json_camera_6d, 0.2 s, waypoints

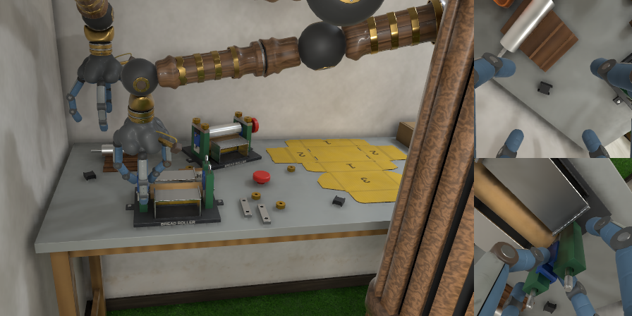R -244 50 1063, -11 81 58, -97 3 -22, 21, tips 0 -19 178, 72 0 187, 0 22 178, -71 0 187. L -381 -123 1191, -6 90 42, 98 -3 20, 134, tips 0 77 179, 76 0 178, 1 -77 179, -76 0 179. Base. Camera 594, 6 -91 -41
{"right": {"position": [-0.244, 0.050, 1.063], "rotation": [0.198, 0.588, -0.784, -0.974, 0.029, -0.224], "gripper": 0.021, "thumb": [0.000, -0.019, 0.178], "index": [0.072, 0.000, 0.187], "middle": [0.000, 0.022, 0.178], "ring": [-0.071, 0.000, 0.187]}, "left": {"position": [-0.381, -0.123, 1.191], "rotation": [-0.196, -0.424, 0.884, 0.979, -0.031, 0.202], "gripper": 0.134, "thumb": [0.000, 0.077, 0.179], "index": [0.076, 0.000, 0.178], "middle": [0.001, -0.077, 0.179], "ring": [-0.076, 0.000, 0.179]}, "base": [0.000, 0.000, 0.000]}

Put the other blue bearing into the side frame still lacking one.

{"right": {"position": [-0.244, 0.050, 1.064], "rotation": [0.198, 0.588, -0.784, -0.974, 0.030, -0.224], "gripper": 0.006, "thumb": [0.000, -0.004, 0.168], "index": [0.075, 0.000, 0.186], "middle": [0.000, -0.001, 0.163], "ring": [-0.075, 0.000, 0.186]}, "left": {"position": [-0.381, -0.123, 1.191], "rotation": [-0.196, -0.424, 0.884, 0.979, -0.030, 0.202], "gripper": 0.134, "thumb": [0.000, 0.076, 0.179], "index": [0.076, 0.000, 0.179], "middle": [0.001, -0.076, 0.179], "ring": [-0.077, 0.000, 0.179]}, "base": [0.000, 0.000, 0.000]}
